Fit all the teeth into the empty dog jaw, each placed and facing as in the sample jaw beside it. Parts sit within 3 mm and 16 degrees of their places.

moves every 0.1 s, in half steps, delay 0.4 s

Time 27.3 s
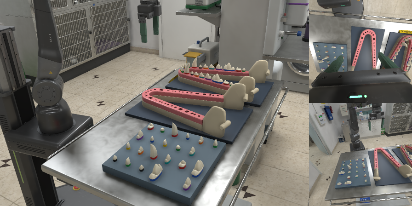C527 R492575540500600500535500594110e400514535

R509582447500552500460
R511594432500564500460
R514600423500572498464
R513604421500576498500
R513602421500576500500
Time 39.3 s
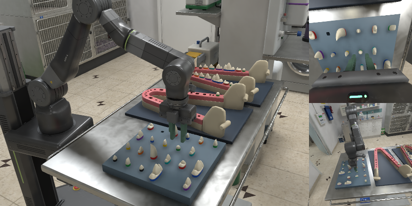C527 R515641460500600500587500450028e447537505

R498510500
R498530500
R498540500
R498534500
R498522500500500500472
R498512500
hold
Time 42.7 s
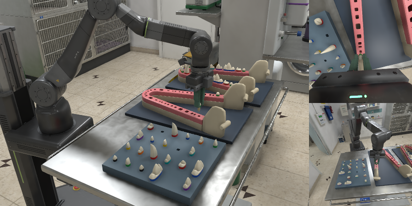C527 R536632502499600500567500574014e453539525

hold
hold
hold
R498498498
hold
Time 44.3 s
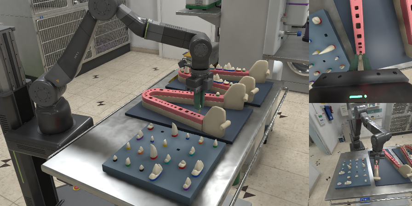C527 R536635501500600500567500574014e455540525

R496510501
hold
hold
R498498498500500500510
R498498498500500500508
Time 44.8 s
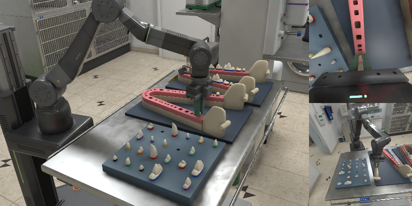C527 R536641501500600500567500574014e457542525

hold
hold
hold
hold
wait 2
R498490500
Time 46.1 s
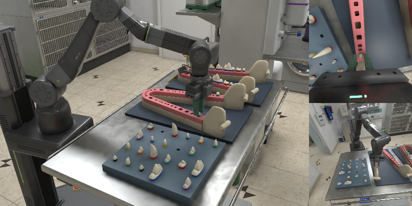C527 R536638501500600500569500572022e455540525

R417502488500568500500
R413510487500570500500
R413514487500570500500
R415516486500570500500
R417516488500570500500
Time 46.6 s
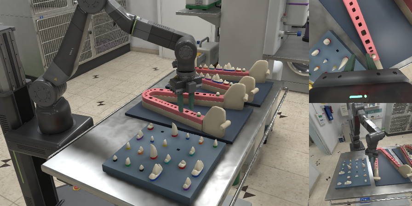C527 R519635499500600500594500533033e442531524

R424514488500564502500
R432512491500554502500
R451508492500538500500
R470506496500524500500
R487502499
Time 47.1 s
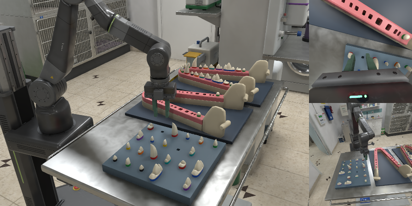C527 R497639496500600500595500469033e429523524

hold
hold
hold
R498520500
R498540500
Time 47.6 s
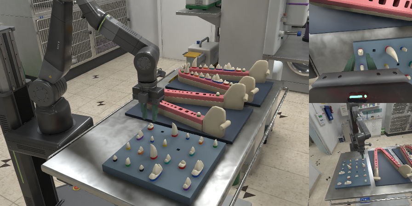C527 R490641495500600500587500451033e426522523

R498542500
R498530500500500500467
R498516500
R498506500
hold
hold
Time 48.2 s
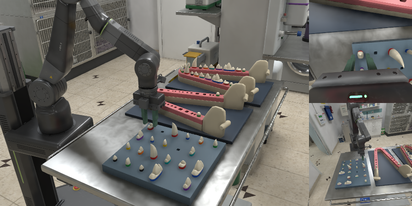C527 R490648495500600500587501451033e431524522

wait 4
R498500502
hold
hold
hold
R498476500
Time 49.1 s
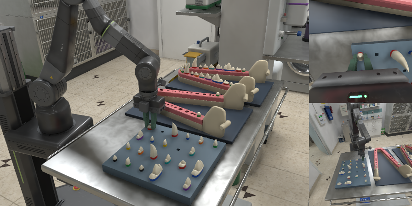C527 R490650495499600500587501451018e432525522

R500452502
R508446508500492498500
R523454520500482500500
R543460537500464500500
R565464553500448500500
R581470568500436500500
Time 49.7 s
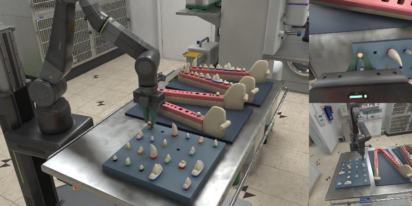C527 R491642496500600500588500453018e427522524

R591478578500428500500
R596486581500424500500
R596490581502422500500
R596494579502422500500
R596498579502422498500
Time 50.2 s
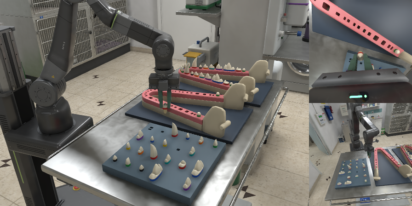C527 R510633511499600500600501502018e434525530

R596498579502424498500
R593498578502426498500
R584498572500430500500
R571496560500440500500
R550494542502458498500
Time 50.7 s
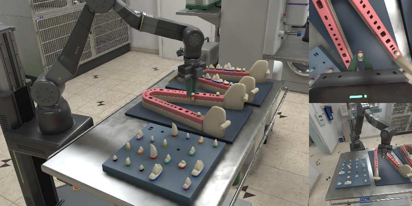C527 R537632533499600500573501569018e452538539

R528494524502476498500
R510496510500488498500
R502498502500496500500
hold
hold
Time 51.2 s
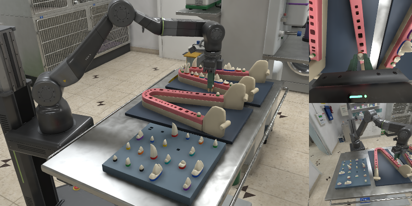C527 R555632547500600500533500595018e465551546

hold
hold
R495496497
hold
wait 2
R500512498
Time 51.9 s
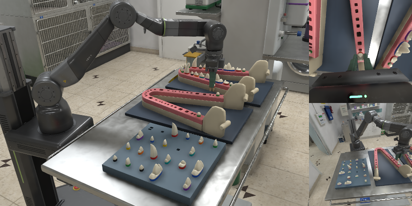C527 R555632547500600500531500595018e465552547

R500526498
R498530498
R498526498
R496522499
R498520498
R498516498
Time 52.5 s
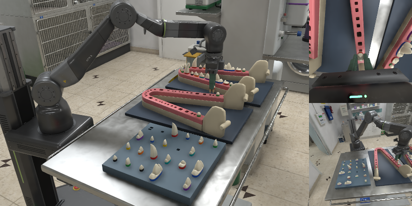C527 R556635547499600500531500595018e466553547

R498510498
hold
hold
R498500498500500500510
R498500498500500500509
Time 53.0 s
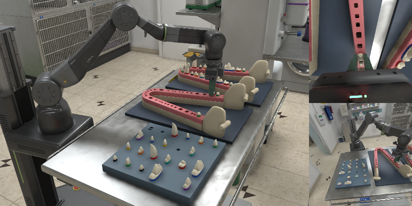C527 R556641547500600500531500595018e467554547

hold
hold
hold
hold
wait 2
R498484498
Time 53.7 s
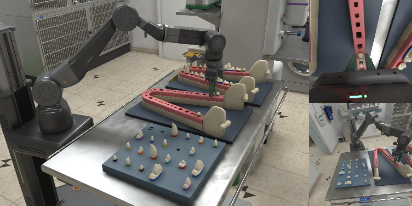C527 R556642547500600500531500595027e467554547

R497470497500502500500
R493462487500506500500
R488460474500512500506
R480460447500524498500
R473464424500534500500
R466464403500544500500
R462466394500548500500
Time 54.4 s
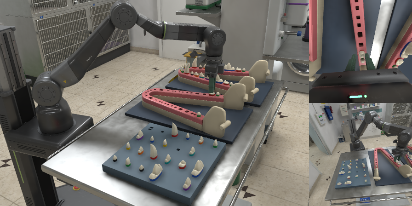C527 R555635544499600500536500593027e465551545

R461468388500550500500
R461472388500552500500
R461476388500552500500
R461480388500550500500
R461490388500550500500
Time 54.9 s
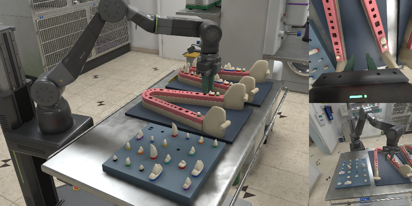C527 R545626518500600500570500572033e457542533

R461500390498552500500
R461514390498552500500
R463528389500550500500
R463536387500550500500
R461540388500552500500
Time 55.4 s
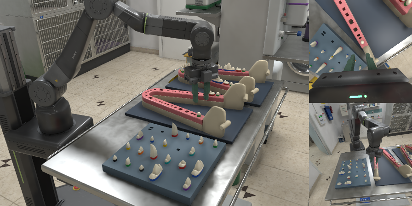C527 R535622488500600500596500530033e451537519

R459542390498552500500
R462542392498550500500
R466538403500544500500
R471532416500538500500
R479524441498528500500
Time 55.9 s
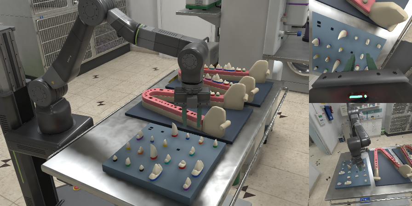C527 R524632457500600500598500481033e451541504

R486518466498516500500
R493508487498508498500
hold
R498498502500500500500
hold
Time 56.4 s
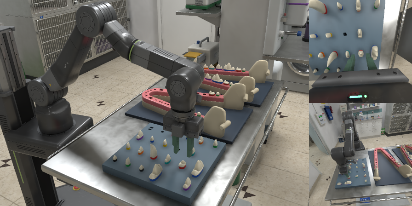C527 R517641438500600501587501451033e452546493

hold
hold
hold
hold
R501498504
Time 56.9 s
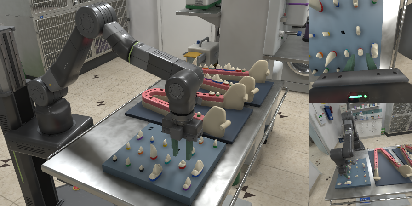C527 R516641437500600500587500450033e451546493

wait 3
R498520502
R498540502
R498540502
R498528500500500500467
R496514501
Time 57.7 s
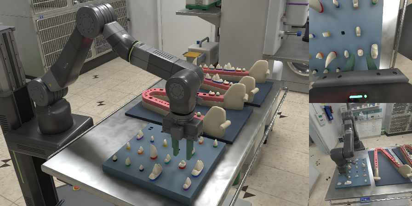C527 R517643437500600500587500450033e452547493

R498506500
hold
R498500502
hold
hold
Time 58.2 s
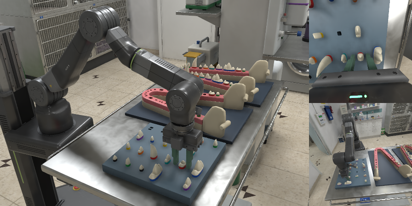C527 R517650437500600500587501450033e454549491

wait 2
R498474502
R499452504500498500500
R501446514500492500500
R505452530500484500500
R511460559500468500500
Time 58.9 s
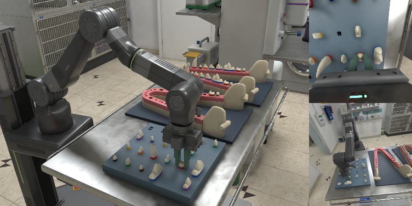C527 R517648437500600500587501450018e453549492

R515466587500452500500
R518474609500440500500
R521480620500434500500
R522486626500430500500
R524492626500430500500
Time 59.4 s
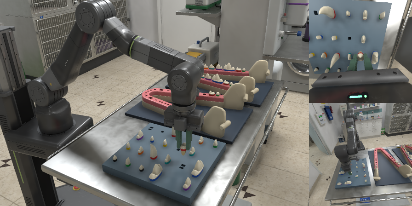C527 R519636450500600500596500472018e450542500

R522492626502430500500
R521492622502430500500
R519492611502436500500
R517494595500446500500
R511494567500462500500
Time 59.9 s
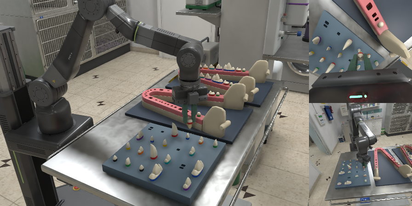C527 R527633483500600500593501537018e449536517

R505494542502478500500
R502496518502490500500
hold
R498498498
hold
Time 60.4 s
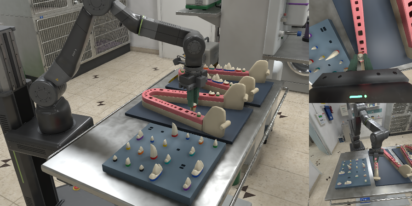C527 R531632506500600500568500573018e449535527

hold
hold
R498498498
R497498497
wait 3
R498514500
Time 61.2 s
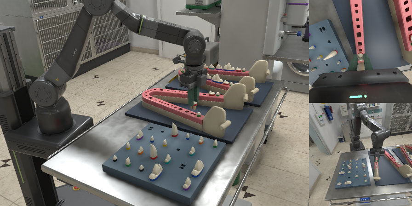C527 R531631506500600500567500574018e449535527

R498528500
R498530500
R498526498
R498524498
R498520498
R498516498
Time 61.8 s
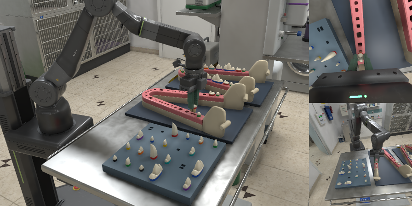C527 R531636506500600500567500574018e451537527

R498510498
hold
hold
R498500498500500500510
R498500498500500500509
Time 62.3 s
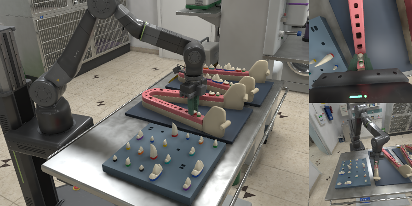C527 R531641506500600500567500574018e453538527

hold
hold
hold
R498498500
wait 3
R498474500
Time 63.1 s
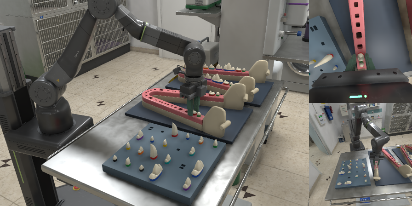C527 R531642506500600500567500574027e453538527

R498448498
R497430486500506500500
R498426472500514500510
R496430448500528500500
R495444423500540500500
R495466403500550500500
R494488391500556500500
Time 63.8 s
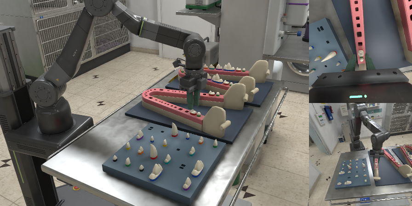C527 R531630504500600500570500572027e449535526

R495508386500558500500
R495522386500558500500
R495532386498558500500
R495538386498560500500
R496540388500560498500
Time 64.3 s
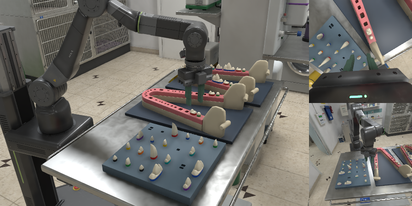C527 R530621480500600501593500536037e449537514

R496540390500558498500
R494538399498552500500
R495534415498544500500
R497526441500530500500
R498518466500518500500
